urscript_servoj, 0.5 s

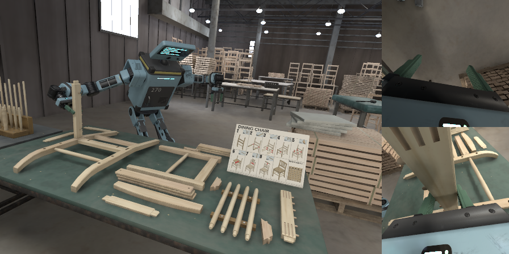R joints -12 55 67 62 121 -90 93, 265 -725 835, 75 44 -49, 51 -86 0, 50. L joints -37 76 76 128 90 -98 25, 321 483 877, 0 0 -100, 0 100 0, 110. Torso joints 333. Base. Camera 1831 -1109 1182, -73 63 -26, 63 77 8
servoj([-0.2036, 0.9670, 1.1672, 1.0773, 2.1117, -1.5756, 1.6258]) # right
rq_move(140) # right
servoj([-0.6406, 1.3335, 1.3272, 2.2270, 1.5743, -1.7154, 0.4296]) # left
rq_move(0) # left
set_torso([0.333])
set_base([0.000, 0.000, 0.0000])

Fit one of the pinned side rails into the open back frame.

servoj([-0.2056, 0.9641, 1.1718, 1.0816, 2.1107, -1.5764, 1.6276]) # right
rq_move(98) # right
servoj([-0.6290, 1.2739, 1.3423, 2.2509, 1.5501, -1.7133, 0.4100]) # left
rq_move(70) # left
